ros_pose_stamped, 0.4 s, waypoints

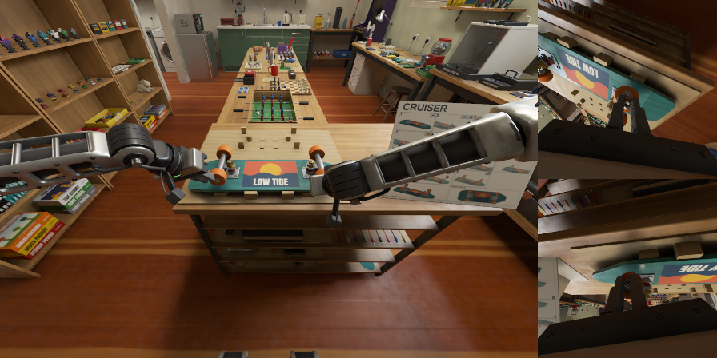R 479 -171 89, 65 -14 -75, 1 98 -17, 12. L 479 172 121, 47 -31 -83, 0 94 -35, 12. Base. Head 0 45. Camera 121 0 474, 71 0 -71, 0 -100 0
right_pose: {position: {x: 0.4791, y: -0.1706, z: 0.0894}, orientation: {x: -0.024, y: 0.935, z: -0.085, w: 0.343}}
right_gripper: {position: 0.0120}
left_pose: {position: {x: 0.4786, y: 0.1718, z: 0.1207}, orientation: {x: -0.041, y: 0.956, z: -0.171, w: 0.237}}
left_gripper: {position: 0.0121}
base: {forward: 0.0000, left: 0.0000, turn_left: 0.000}
head: {pan: -0.002, tilt: 0.786}

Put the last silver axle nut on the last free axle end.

right_pose: {position: {x: 0.4810, y: -0.1707, z: 0.0887}, orientation: {x: -0.030, y: 0.935, z: -0.081, w: 0.345}}
right_gripper: {position: 0.0001}
left_pose: {position: {x: 0.4789, y: 0.1719, z: 0.1206}, orientation: {x: -0.041, y: 0.956, z: -0.171, w: 0.237}}
left_gripper: {position: 0.0000}
base: {forward: 0.0001, left: 0.0000, turn_left: 0.000}
head: {pan: -0.004, tilt: 0.784}
